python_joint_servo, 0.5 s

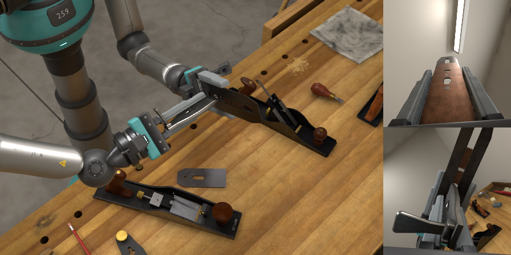R joints 83 40 -102 84 29 42 -84, 501 38 401, 18 97 13, 75 -5 -66, 12. L joints 10 -3 -11 105 -19 8 -70, 536 69 416, 81 -20 55, -53 13 84, 52. Torso joints 423. Camera 927 -350 1080, -46 39 -79, 68 73 -4
right.servo_j([1.448, 0.702, -1.773, 1.467, 0.502, 0.733, -1.460])
right.gripper.move(0.012)
left.servo_j([0.177, -0.045, -0.183, 1.827, -0.328, 0.146, -1.225])
left.gripper.move(0.052)
torso.move(0.423)

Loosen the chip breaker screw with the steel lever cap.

right.servo_j([1.435, 0.686, -1.772, 1.441, 0.497, 0.744, -1.462])
right.gripper.move(0.000)
left.servo_j([0.177, -0.048, -0.185, 1.829, -0.330, 0.147, -1.227])
left.gripper.move(0.042)
